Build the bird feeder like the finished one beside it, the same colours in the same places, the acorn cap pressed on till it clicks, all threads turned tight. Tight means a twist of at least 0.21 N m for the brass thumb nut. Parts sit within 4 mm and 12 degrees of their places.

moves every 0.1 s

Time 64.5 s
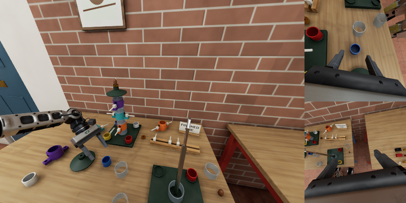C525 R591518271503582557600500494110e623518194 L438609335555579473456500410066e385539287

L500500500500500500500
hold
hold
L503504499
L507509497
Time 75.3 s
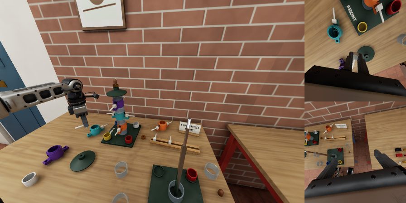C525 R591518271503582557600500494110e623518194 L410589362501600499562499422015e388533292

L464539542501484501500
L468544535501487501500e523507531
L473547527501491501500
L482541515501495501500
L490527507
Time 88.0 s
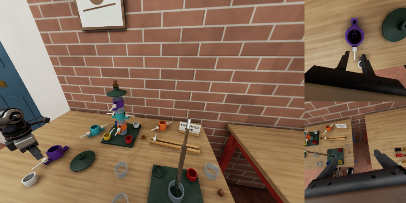C525 R591518271503582557600500494110e623518194 L370607329504600504579499439036e377550255

L498501486506543493500e501507485
L499501484505546492500e501505489
L499501483504546491500e500502496
L499501482502546490500e500500502
L498501483500545490530e500497508
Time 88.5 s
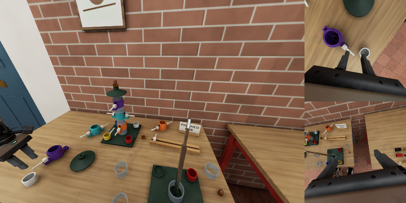C525 R591518271503582557600500494110e623518194 L369607320524597501508499400036e377552251

L498500484499542491500e499494513
L498500486499533493500e499495511
L499500490499522496500e499497508
L499500495499512498500
L500500498499505499500
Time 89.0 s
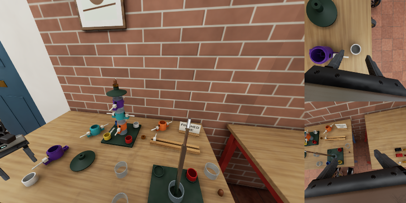C525 R591518271503582557600500494110e623518194 L368607314531594485457500410066e377550255

hold
L500500500500500500500
hold
L501503500
L502508499
L505517497
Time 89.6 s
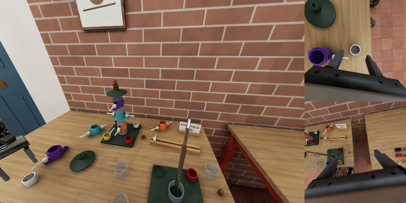C525 R591518271503582557600500494110e623518194 L368609314531594484456500410066e377550256

L508525496501500501500
L508526496e501507495
L506520497e501507498
L504512498
L502506499
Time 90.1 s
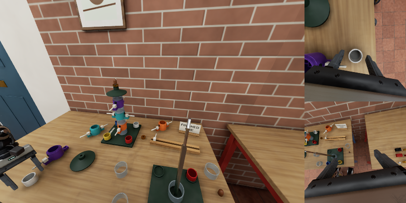C525 R591518271503582557600500494110e623518194 L372620312530594485456500410066e377553253

L501503499500500500468
L500501500
hold
hold
L500495500
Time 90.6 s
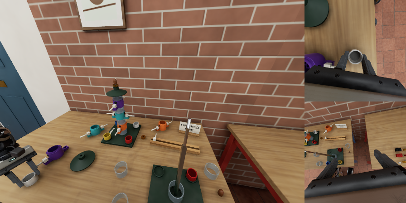C525 R591518271503582557600500494110e623518194 L372620312530594485456500410039e377553253

L500487500500500500494
L502475500
L506462500
L514460499
L525469498e499491490
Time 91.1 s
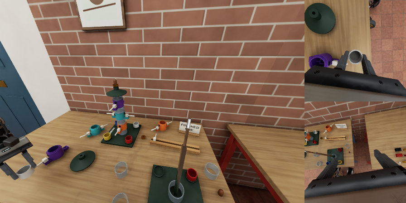C525 R591518271503582557600500494110e623518194 L375606312530594485456500410039e377550250

L539478498e498485492
L552484499e499490492
L559487498
L561487498500499499500
L562488498
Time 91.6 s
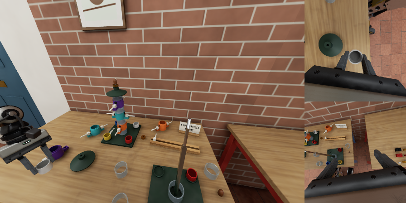C525 R591518271503582557600500494110e623518194 L399597311529594485456500410039e376546248

L562488498e500501514
L561488498e499501517
L558487498e500499523
L549490498
L534493500
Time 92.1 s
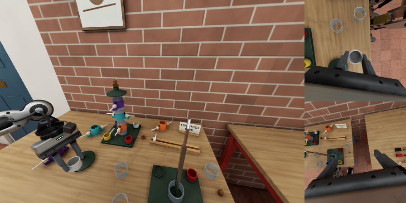C525 R591518271503582557600500494110e623518194 L432590309530594485456500410039e376545258

L519496500
L508498500
hold
hold
hold
B500500496
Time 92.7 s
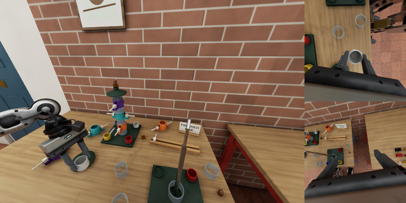C525 R591518271503582557600500494110e623518194 L438589309530594485456500410039e377544261

B500500486
B500500472
B500500458
R501500499 L501500501 B500500446
B500500436
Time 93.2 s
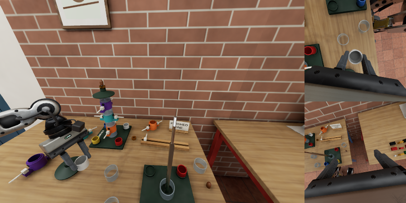C525 R592518271503582557600500494110e623518194 L438589310530594485456500410039e377544261

B500500430
B500500427
B500500427
B500500430
B500500437
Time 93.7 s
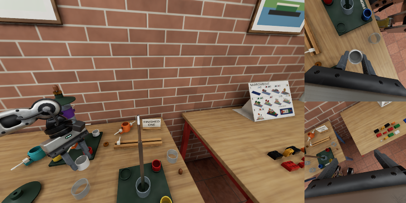C525 R592518271503582557600500494110e623518194 L438590310530594485456500410039e377544261

B500500447
B500500459
B500500473
B500500487
R499500501 L499500499 B493500497
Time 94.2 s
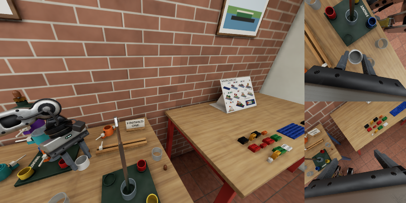C525 R592518271503582557600500494110e623518194 L438589310530594485456500410039e377544261

B479500501
B463500501
B452500500
B450500500
B455500500
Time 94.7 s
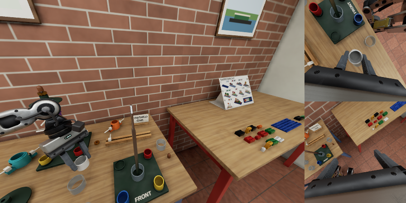C525 R591518271503582557600500494110e623518194 L438589309530594485456500410039e377544261

B468500500
B485500500
B498500508
B502500524
L499500500 B501500542
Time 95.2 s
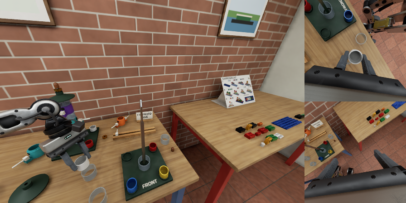C525 R591518271503582557600500494110e623518194 L437589309530594485456500410039e376544261

R499499500 B500500554
R499500501 B500500559
L500500500500499500500 B500500555
B500500544
L500500500500500500500 B499500526
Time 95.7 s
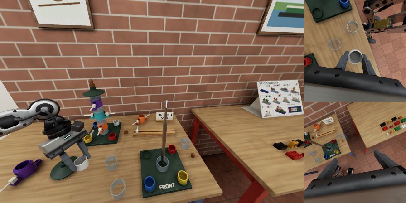C525 R591518271503582557600500494110e623518196 L437589309531594485457500410039e376544258

R501500499
L501500501
hold
R500500500
hold
hold
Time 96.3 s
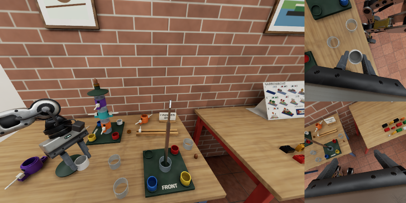C525 R591518271503582557600500494110e623518194 L437589310531594485457500410039e377544261

hold
L507501504
L516502509
L529504518
L540505525
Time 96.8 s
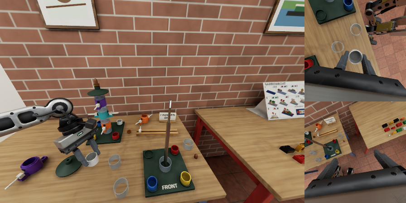C525 R591518271503582557600500494110e623518194 L447591315530594485457500410039e378542269

L548506529
L551507530
L552507531
L553506531
L552506531501499499500e540490546
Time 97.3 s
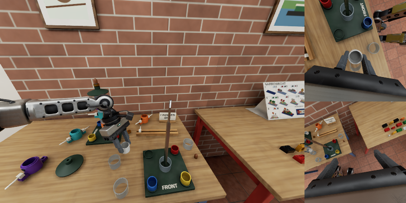C525 R591518271503582557600500494110e623518194 L474594331530594485457499410039e394536300

L550507530
L543509526
L536514519
L528525512
L521536506
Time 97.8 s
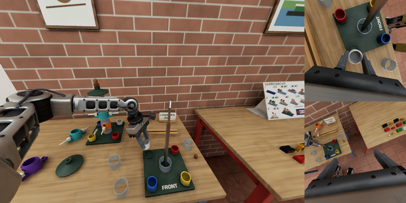C525 R591518271503582557600500494110e623518194 L494604341531594485457500410039e413535317

L512533501
L506522499
L502511499
hold
hold
hold
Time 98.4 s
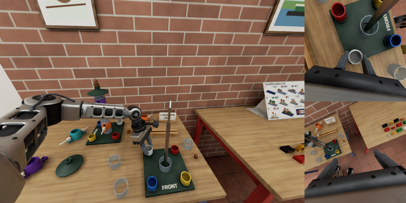C525 R591518271503582557600500494110e623518194 L497612341531594486457500410039e417540319

L500505500
L500510500499500500500e502501501
L500512500e504500502
L500510500e502501501
L500506499e500502500
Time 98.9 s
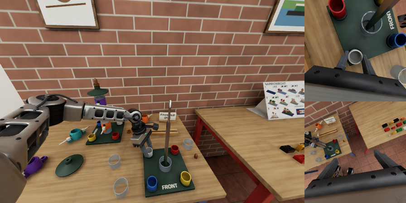C525 R591518271503582557600500494110e623518194 L496617341531594485458499409039e419540319

Le500501500
L500500500
hold
L500500500500500500521
hold
hold
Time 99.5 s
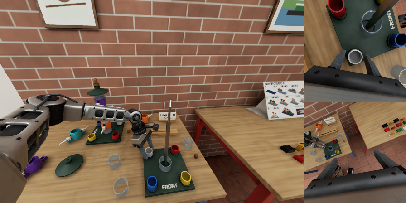C525 R591518271503582557600500494110e623518194 L497617341531594485457500409060e419540319

hold
L499499500
L497492502
L494482503500499500500
L490473505500496499500
L487471508499490497500
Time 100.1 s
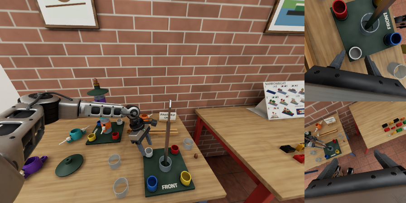C525 R591518271503582557600500494110e623518194 L494610342532594486460500408060e415537318

L488480512498481493500
L489492518497472490500
L490499533498463486500
L490502550500456484500
L489503563503455484500e492503494
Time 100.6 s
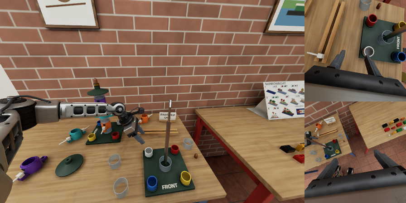C525 R591518271503582557600500494110e623518194 L488605357553584508516500401060e404539310

L489502570506457485524
L489501573508461487500
L490502572508465489500
L491501570509469492500
L491501564508473494500
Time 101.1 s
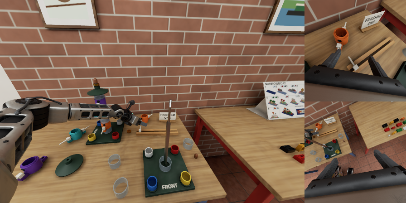C525 R591518271503582557600500494110e623518194 L482606395548568555576499435084e411541315

L493500548506481496500
L496500532505488498500
L498500516503494500500
L500500505501498500500
hold
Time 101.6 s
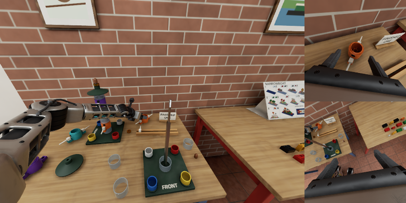C525 R591518271503582557600500494110e623518194 L480606410538562568587500451084e418545319

hold
hold
hold
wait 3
L503504505
L507509510
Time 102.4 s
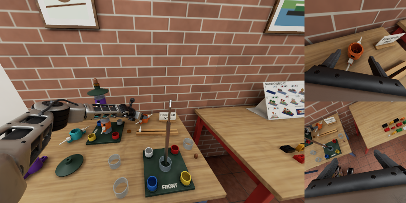C525 R591518271503582557600500494110e623518194 L481607411539562568587500451084e420545319

L511517517
L512521521
L511517519
L507511514
L503506508
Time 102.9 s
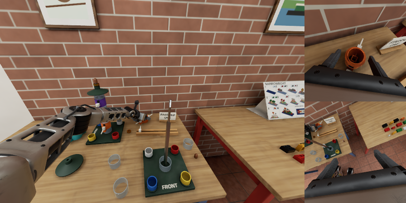C525 R591518271503582557600500494110e623518194 L486615420539562568587500451084e434552323

L501503504500501500464
hold
hold
hold
L501499500
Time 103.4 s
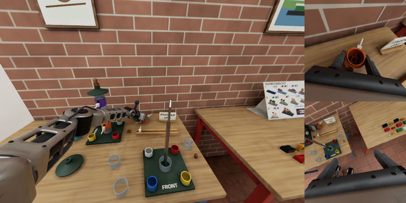C525 R591518271503582557600500494110e623518194 L486615420539562568587499450056e435554323

L501492500
L501480499501500500490
L501463496e486468501
L503450491500502500500
L507445479499505500500
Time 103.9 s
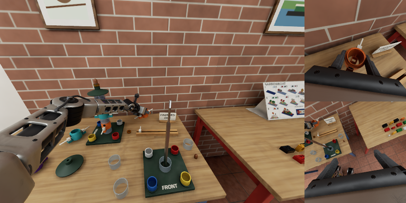C525 R591519271503582557600500494110e623518194 L487602419540561568586500450056e430543323

L511449467499508500500
L515451460500510500500
L517454457500511500500
L517455455500512500500
L517455454500512500500
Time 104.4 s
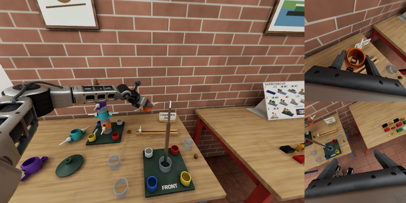C525 R591519271503582557600500494110e623518194 L495576398551562560576500435056e414530317

L517454455500512500500e483483487
L517454455500512500500
L517455455499512500500
L517455455499511500500
L517454454500511500500
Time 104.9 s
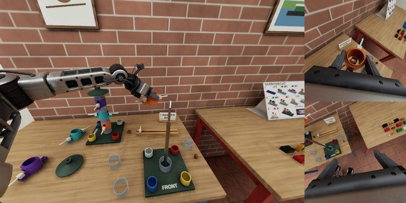C525 R591518271503582557600500494110e623518194 L504549371563562547560500420056e407523311

L517454454500512499500
L516454454500512499500e500485495
L516455454500512500500e503482496
L517456453500512500500e505482497
L517462453499511500500e507483498
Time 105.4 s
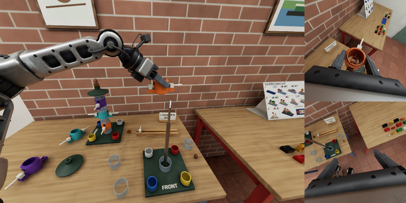C525 R591518271503582557600500494110e623518194 L512525346572562533542500409056e407514308

L516476453499508500500
L515490454500506500500
L512501465
L508506478
L504505490
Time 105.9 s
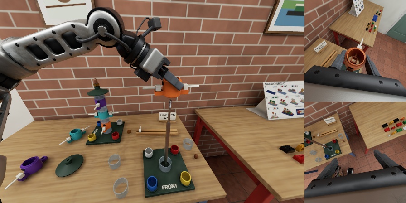C525 R591518271503582557600500494110e623518194 L519522328574562528535500406056e409509307

L501502497
hold
hold
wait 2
L499500500
hold
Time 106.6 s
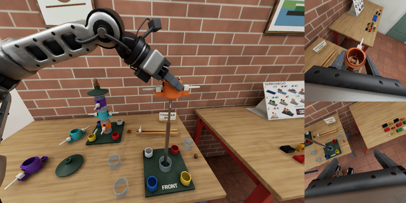C525 R591518271503582557600500494110e623518194 L519523328574562528535500406056e409510307

L499500500
hold
hold
L500509499500501500500
L500521499
L500538499
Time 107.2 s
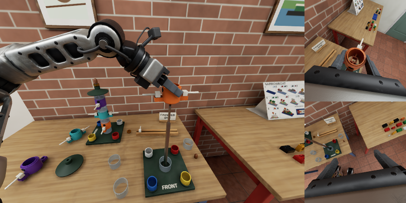C525 R591518271503582557600500494110e623518194 L518529327574562527534500406056e408511307

L500548499e492515501
L500542500e494512501
L499528500
L500514499
hold
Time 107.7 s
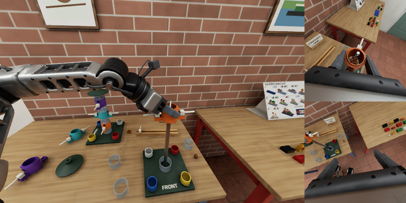C525 R591518271503582557600500494110e623518194 L518545327574562527534500406056e406518308

hold
hold
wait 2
L499509500500500499500
L499520500
L499535501
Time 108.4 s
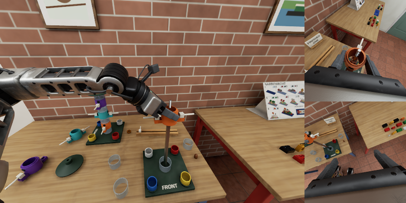C525 R591518271503582557600500494110e623518194 L518548327574561527534500406056e405520308

L500545501500499500500
L500551500e503518506
L500552500e503518506
L500552500e503521506
L500552500e506523507
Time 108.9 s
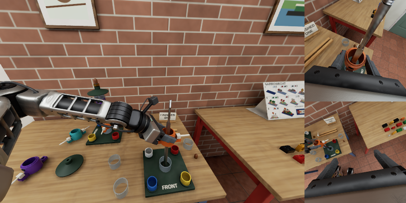C525 R591518271503582557600500494110e623518194 L518573327574561527535499406055e406530312

L500551500
L500550500
L500545500
L500536500
L500525500
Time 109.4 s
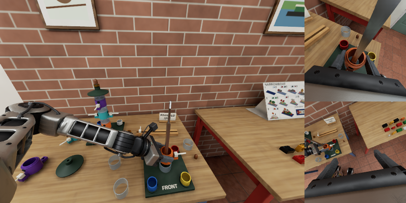C525 R591519271503582557600500494110e623519194 L518600327574561527535499406055e409545314

L500515500
L500506500
hold
hold
L500501500500500500524
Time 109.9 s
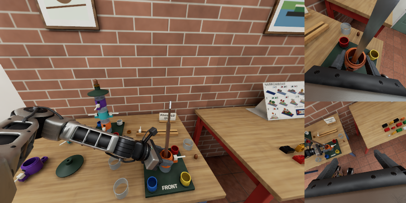C525 R591519271503582557600500494110e623519194 L518605327574561528535499406055e410548313

hold
hold
hold
R499504504500499500472 L496497499
R496511510501497500500 L490491496e488498492
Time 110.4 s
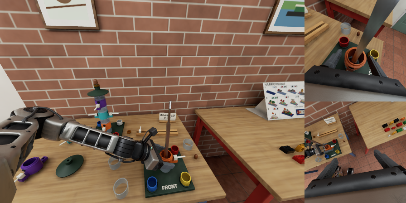C525 R591519271503582557600500494110e623519194 L518605327574561528535499406079e409547313

R492523520502493500500 L480481496500500501500e479491485
R488536532504490500500 L471470497500499501500
R485545540504487500500 L469460506499496502500
R483549543505486500500 L473453518498494504500
R483550544505485501500 L477448525498492505500
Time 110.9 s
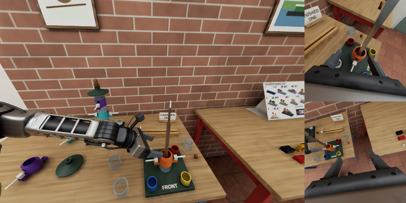C525 R585538289492578562599500513082e625523199 L504587329570564531540500408079e395538302

R483551544505485501500 L477445524498491505500
R483550544505485501500e502506528 L474443517497491506500
R483550544505485502500 L472442510496490506500
R483550543505486502500 L471442504496490505500
R483551543505486502500 L470443499496490505500
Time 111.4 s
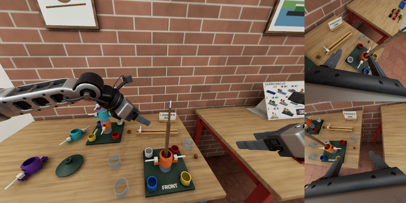C525 R577563310474573563593500538082e626528215 L491559337559571538554500416079e390531296

R483550544505485502500 L470443494496490505500
R483550544504485502500 L470444488495490505500e502482498
R483551543504486502500 L472446482495490505500
R483551543504486503500 L474449477496491505500
R483549543504486503500 L479459478497492504500
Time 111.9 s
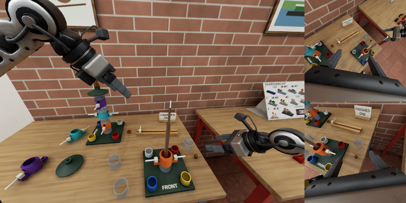C525 R567590333455568558579500561082e620542239 L476529331545579541568500426079e391523294

R484548542504486503500 L486471483497494503500e504483499
R486541535504488503500 L492484490
R490529525503492502500
R494516514502496501500 L499499500500499500500
R498506506 L500500500
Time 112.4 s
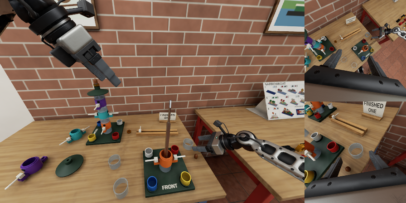C525 R560611351440562551564500577082e606561254 L470518324540582542573500431079e392518294

R500501501500500500500
hold
hold
R497504504
R492509508
